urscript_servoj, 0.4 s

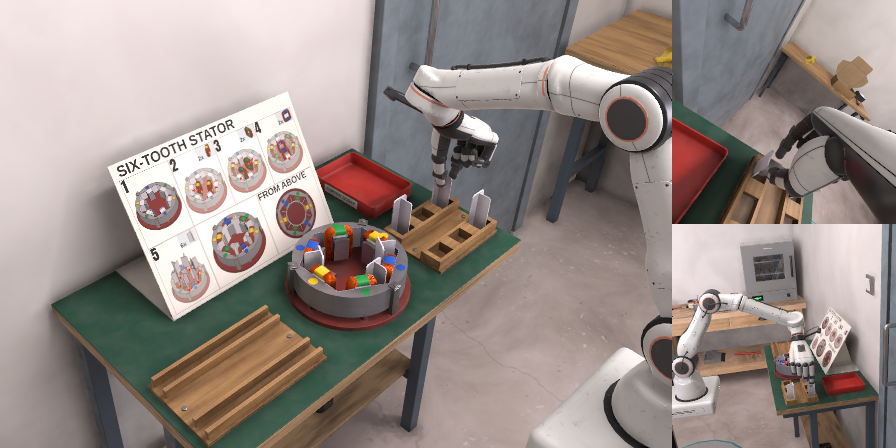R joints 4 25 90 -64 79 80, 658 -171 95, 0 -1 -100, 3 -100 1, 4, tips 29 46 177, 29 86 178, 8 57 91, -14 53 84, -30 54 77. Torso joints 388. Base. Camera -103 924 961, 56 -56 -61, -68 -73 4
servoj([0.0642, 0.4345, 1.5756, -1.1098, 1.3823, 1.3895])
rq_move(247)
set_thumb([0.029, 0.046, 0.177])
set_index([0.029, 0.086, 0.178])
set_middle([0.008, 0.057, 0.091])
set_ring([-0.014, 0.053, 0.084])
set_little([-0.030, 0.054, 0.077])
set_torso([0.388])
set_base([0.000, 0.000, 0.0000])

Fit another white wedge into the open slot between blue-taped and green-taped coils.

servoj([0.0644, 0.4345, 1.5755, -1.1100, 1.3827, 1.3886])
rq_move(255)
set_thumb([0.029, 0.058, 0.176])
set_index([0.030, 0.076, 0.177])
set_ring([-0.014, 0.054, 0.084])
set_little([-0.030, 0.054, 0.078])
